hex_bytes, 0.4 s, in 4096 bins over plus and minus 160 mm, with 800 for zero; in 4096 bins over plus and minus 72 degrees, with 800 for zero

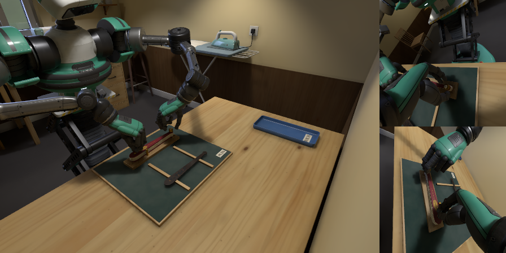R -188 438 580, 0 100 0, 98 0 19, 0, tips 15 41 124, 24 50 125, 7 50 126, -10 41 60, -22 40 55. L -78 437 713, 1 100 2, 100 -1 -1, 29, tips 15 -25 124, 24 -69 126, 6 -68 125, -10 -40 66, -21 -39 60. Base. Camera 508, 0 52 85, 100 1 0

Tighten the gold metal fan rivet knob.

800800800800800800FFF8008008008008008008008008008008008008008008008097FD8067FE80430FB41800800800800800800800800800800800800800800800800800800
